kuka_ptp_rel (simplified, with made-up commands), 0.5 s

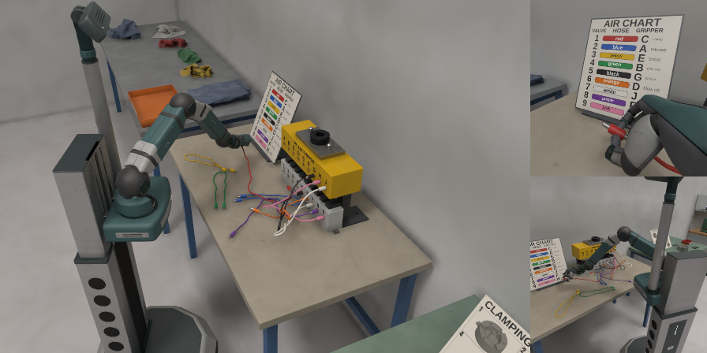R joints -60 56 88 -19 48, 396 650 911, -17 60 -78, 91 39 11, 2, tips 19 34 106, 18 56 109, 7 45 63. Torso joints 669. Base. Camera 516 -1315 2060, 0 83 -56, 100 0 -1

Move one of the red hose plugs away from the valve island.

PTP_REL {A1 -3.12, A2 0.37, A3 -4.20, A4 0.42, A5 1.70}
GRIP(0.0)
SET_thumb({thumb_x -1.3, thumb_y -0.4, thumb_z 0.1})
